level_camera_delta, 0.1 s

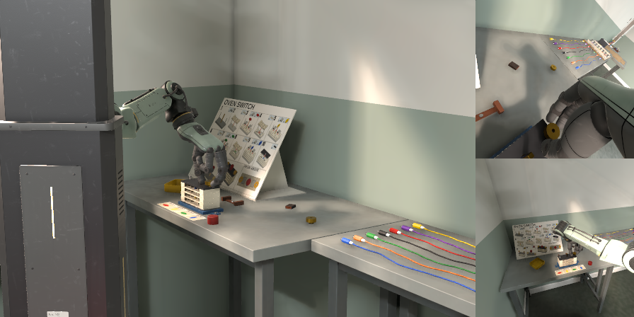R -82 451 2060, 1 100 1, 82 0 -57, 28, tips 19 33 149, 31 80 150, 8 80 150, -13 49 78. Base. Camera 545, 0 19 98, 100 0 0

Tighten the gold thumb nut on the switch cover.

R500500500500500500501t500500500i500500500m500500500r500500500 B500500500
